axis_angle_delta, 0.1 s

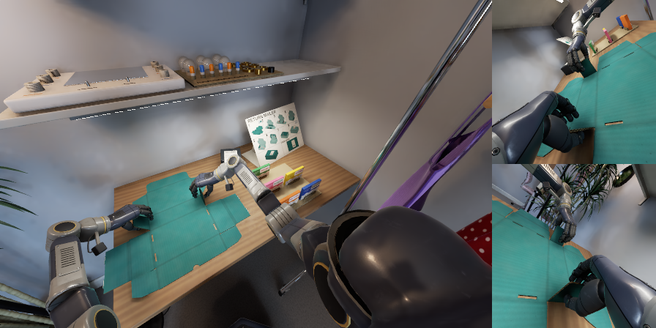R 639 -118 49, 14 31 -94, 37 86 34, 25, tips 15 27 124, 21 67 125, 4 67 125, -12 68 122, -28 70 109. L 638 120 29, 14 -32 -94, -38 86 -35, 26, tips 15 -26 124, 21 -67 125, 4 -68 126, -12 -68 122, -28 -70 109. Base. Camera 108 -44 651, 66 -40 -64, -52 -86 0

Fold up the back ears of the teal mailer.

right position: -0.1 1.3 1.4; rotation: 0.16 0.36 -0.92 0.5; gripper: 2.6; thumb: 0.0 -0.1 0.0; index: 0.0 0.0 0.0; middle: 0.0 -0.1 0.0; little: 0.0 0.1 0.0
left position: 0.1 -0.1 0.0; rotation: 0.72 -0.25 0.65 0.1; gripper: 2.6; thumb: 0.0 0.0 0.0; index: 0.0 0.0 0.0; little: 0.0 0.0 0.0
base: 0.0 0.0 0.0
